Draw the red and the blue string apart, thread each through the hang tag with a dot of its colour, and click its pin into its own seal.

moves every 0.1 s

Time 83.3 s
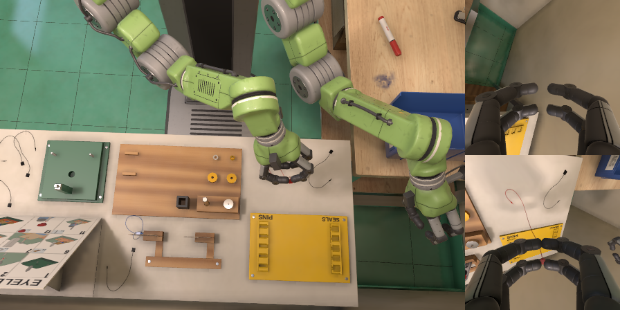C575 R528706293539584463591459504000t518493630i518506630m482509631r482490631e456698358 L603705262537573443520434428013t518514631i518486631m482486631r482514631e546704351

R471470500489500491500 L494500502
R470478499491501496500 L487501502499501501500
R469487499494502499500 L480501503499501503500
R467493499495502500500 L475501504499501504500
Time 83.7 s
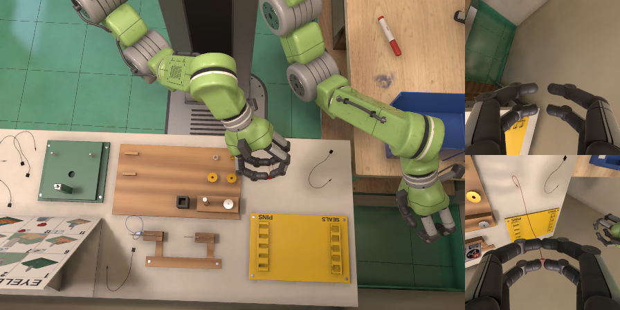C575 R515696292545575452588453509000t518493630i518506630m482509631r482490631e448701363 L598706263535574442521433428013t518514631i518486631m482486631r482514631e544705352

R466502499496502502500 L473502504500501503500
R466510499497502503500 L472502503500502503500
R467516500498502504500 L473502503499502504500
R468521501498502505500 L474502504499501504500
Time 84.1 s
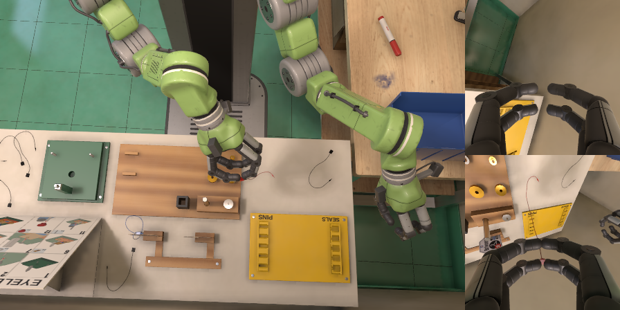C575 R501699292541574447590456509000t518493630i518506630m482509631r482490631e439705370 L586707264530575441523434428013t518514631i518486631m482486631r482514631e539706356

R469524501499502505500 L474503504499501504500
R470524501499501505500 L473502504499502504500
R472523500499501504500 L473502503500502504500
R474522501499502504500 L473502503500501503500
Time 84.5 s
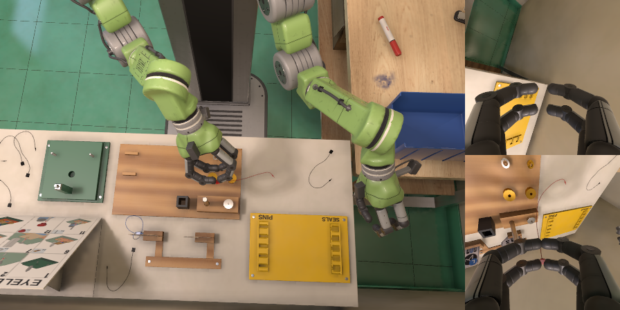C575 R489708292536576445592462508000t518493630i518506630m482509631r482490631e432708378 L576708266525576440525435428013t518514631i518486631m482486631r482514631e536707360

R478520501500502504500 L473503504499501503500
R482518501500501504500 L473503504499502504500
R485516502500501503500 L476502503499502504500
R487514502501501502500 L481502503500501503500
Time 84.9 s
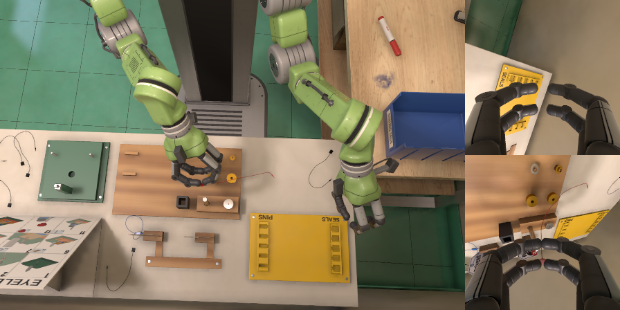C575 R480717292531578445594467507000t518493630i518506630m482509631r482490631e428710384 L564710267520576439527435429013t518514631i518486631m482486631r482514631e533708364

R491510501501501502500i500498499 L487501502500501502500
R496505501
hold
hold
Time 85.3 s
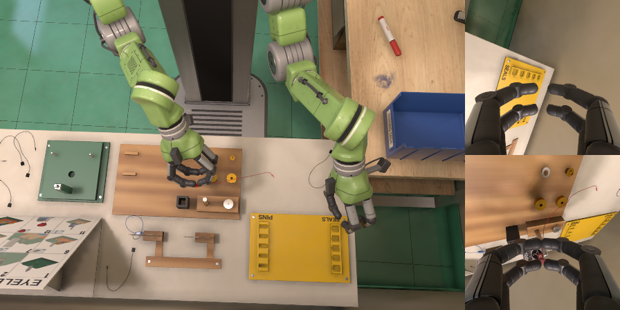C575 R477721292529579445595469505000t518493630i518506630m482509631r482490631e428710386 L560710267518577438527436428013t518514631i518486631m482486631r482514631e532708365

hold
hold
hold
hold
R493499500
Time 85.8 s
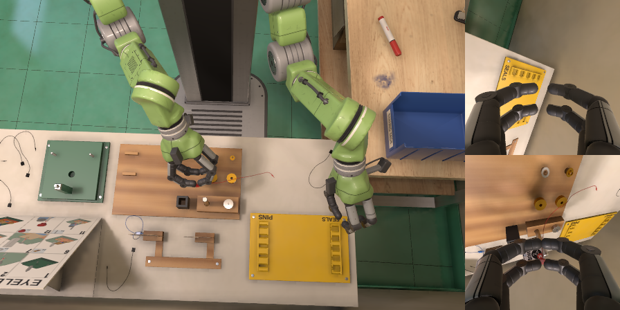C575 R477721292529579445595469505000t518493630i518506630m482509631r482490631e428710386 L560710267518577438527436428013t518514631i518486631m482486631r482514631e532708365

R487499498
R486499498
R488499499
R492500500
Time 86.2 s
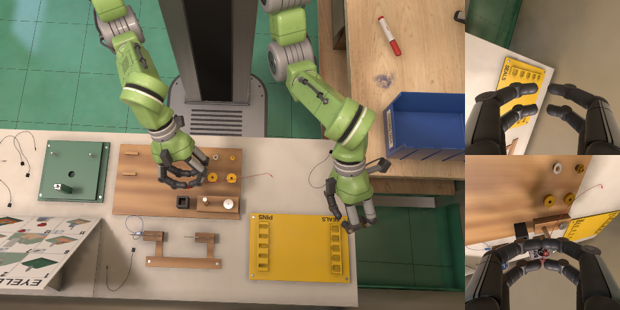C575 R471721291529579445595469505000t518493630i518506630m482509631r482490631e427710387 L560710267518577438527436428013t518514631i518486631m482486631r482514631e532708365

hold
hold
hold
hold
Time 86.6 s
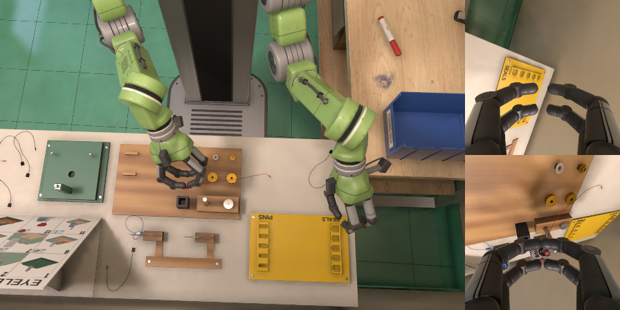C575 R471721291529579445595469505000t518493630i518506630m482509631r482490631e427710387 L560710267518577438527436428013t518514631i518486631m482486631r482514631e532708365

R502499502 L495501505502503499500t500498500i500501500m500501500r500499500
R505499502 L490503508505506498500t500496498i500504498m500504498r500496498
R506499502 L486506512508509497500t500497500i500502500m500502500r500498500
R505499502 L483508514511511497500t500499499i500502499m500502499r500498499
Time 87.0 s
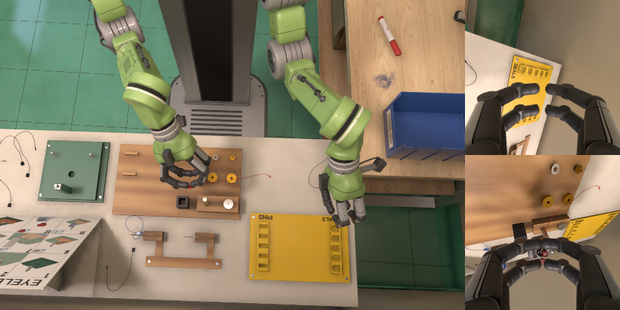C575 R473721292528579445595469505000t518493630i518506630m482509631r482490631e428710387 L556713271515581444517442421007t518511630i518488630m482488630r482512630e531708366

R505500502 L481508516512513496500t500497499i500505498m500505498r500495498
R505500502 L479508516513513496500t500501500i500501500m500501500r500499500
R503499502 L479509516513513497500t500498499i500504498m500504498r500496498
L480509516512514497500t500501501i500498502m500498502r500502502
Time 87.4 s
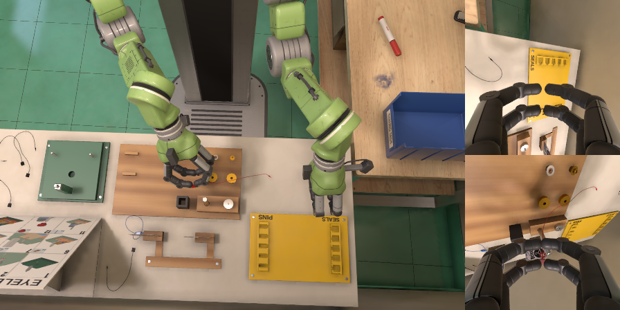C575 R475721292529579445595469505000t518493630i518506630m482509631r482490631e428710386 L548716278511589456500455411004t518510629i518491629m482491629r482509629e530706367

L480509516512515498500t500501501
R500500501 L479509516512515499500
L479509516511515499500
L479510516511515499500
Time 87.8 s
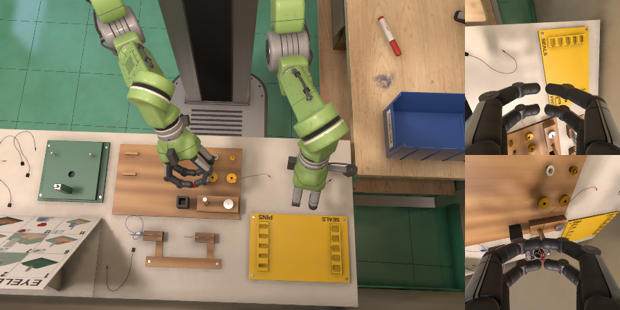C575 R475721292529579445595469505000t518493630i518506630m482509631r482490631e428710386 L538721286505596471475473407006t518511630i518489631m482489631r482511631e529703368

Re500501500 L480509516512515500500e498486505
Re500502500 L480509516511515501500e498483506
L479510516511515501500
L479510516511515501500
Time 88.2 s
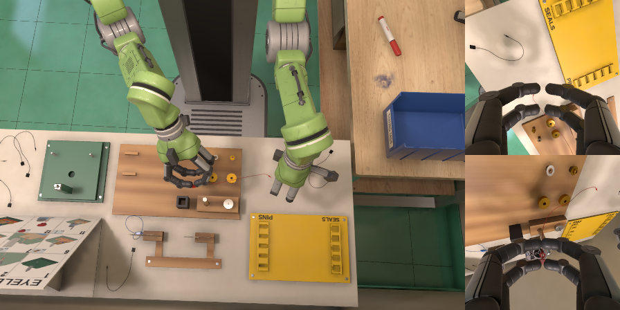C575 R475721292529579445595469505000t518493630i518506630m482509631r482490631e428710386 L529726293500599488454489412006t518511630i518489631m482489631r482511631e528697370

L480510515510515502500
L482512514510515502500
L484514513508512502500
L484518513505508502500
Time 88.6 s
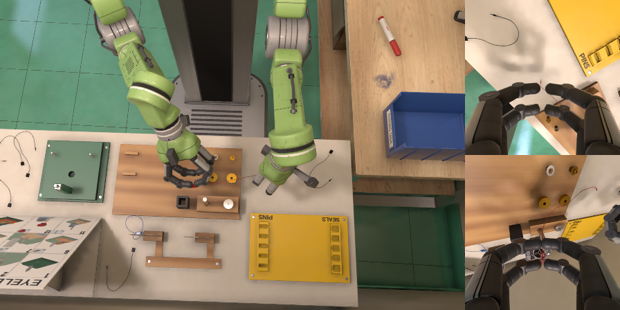C575 R475721292529579445595469505000t518493630i518506630m482509631r482490631e428710386 L521732299497600501438499422006t518511630i518489631m482489631r482511631e528695370

Re500501500 L486523512503503501500e500502512
L488526510501501500500
L490524508
L493519506
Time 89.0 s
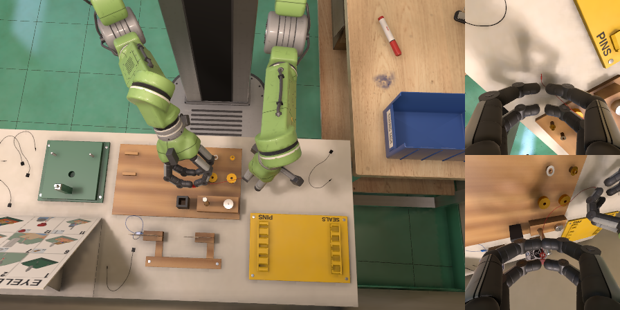C575 R475721292529579445595469505000t518493630i518506630m482509631r482490631e428710386 L516742303497600503436500423006t518511630i518489631m482489631r482511631e528698375

L497510504
L499503502
hold
hold
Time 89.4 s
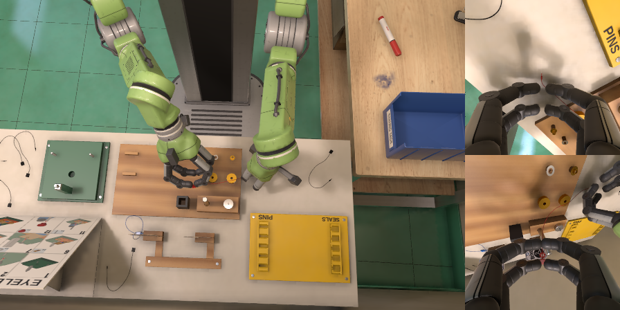C575 R475721292529579445595469505000t518493630i518506630m482509631r482490631e428710386 L516744304497600503436500423006t518511630i518489631m482489631r482511631e528699376

hold
hold
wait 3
L501504501
L501509502500499500500
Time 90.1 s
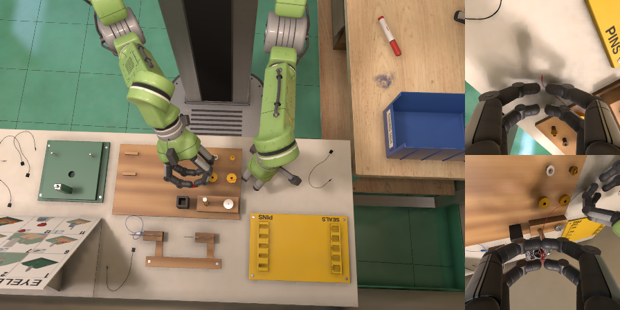C575 R475721292529579445595469505000t518493630i518506630m482509631r482490631e428710386 L516745304497600503437500423006t518511630i518489631m482489631r482511631e528699376

L501510502
L501509501
L501506501
hold
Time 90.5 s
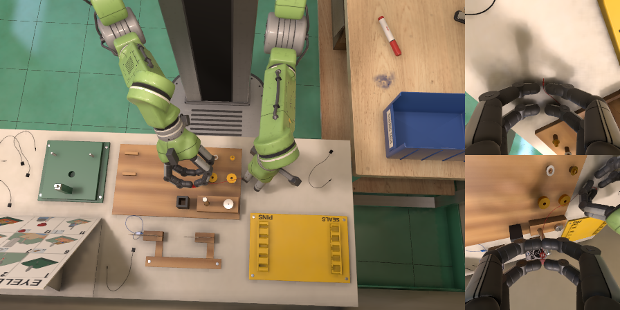C575 R475721292529579445595469505000t518493630i518506630m482509631r482490631e428710386 L517749304497600503437500422006t518511630i518489631m482489631r482511631e528701377

hold
Lt500497500i500503500m500503500r500497500
Lt500495500i500505500m500505500r500495500
Li500505500m500505500r500495500
Lt500496500i500505500m500505500r500495500
